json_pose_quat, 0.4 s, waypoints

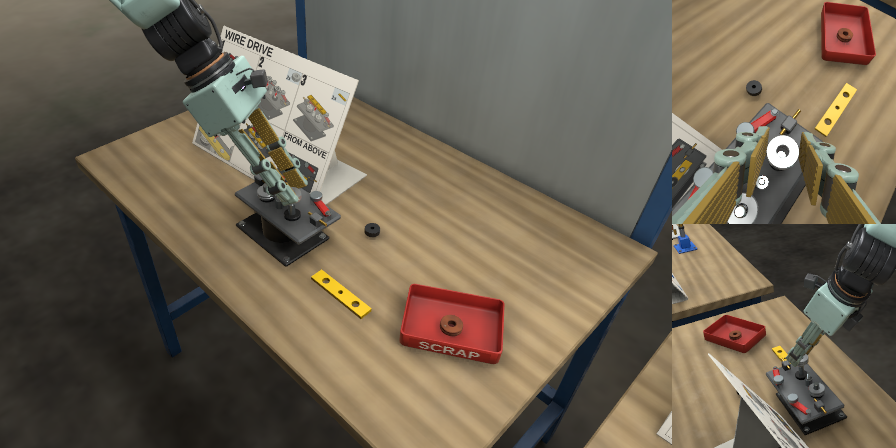R 859 -184 150, 26 -46 -85, -87 -49 0, 38. Camera 350 -854 802, 51 54 -67, 73 -69 0
{"arm": {"position": [0.859, -0.184, 0.150], "rotation": [0.141, 0.831, -0.484, 0.237], "gripper": 0.038}}

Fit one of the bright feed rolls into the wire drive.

{"arm": {"position": [0.859, -0.183, 0.147], "rotation": [0.139, 0.831, -0.481, 0.244], "gripper": 0.029}}
